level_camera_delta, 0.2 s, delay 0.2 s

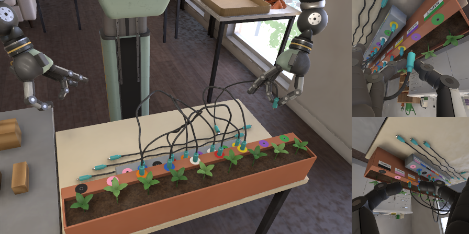R -285 468 591, 45 87 -20, 39 0 92, 25, tips 0 -22 129, 23 100 131, 0 20 130, -23 102 129. L 332 470 666, -28 87 -42, 83 0 -55, 7, tips 0 13 144, 23 -79 145, 0 -11 146, -23 -78 145. Base. Camera 711, 4 64 77, 100 -7 0

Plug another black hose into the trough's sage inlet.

R499500500500500500501t500500500i500503497m500500500r500500500 L492535447499500500493t500472484i500500500m500543469r500500500 B500500500
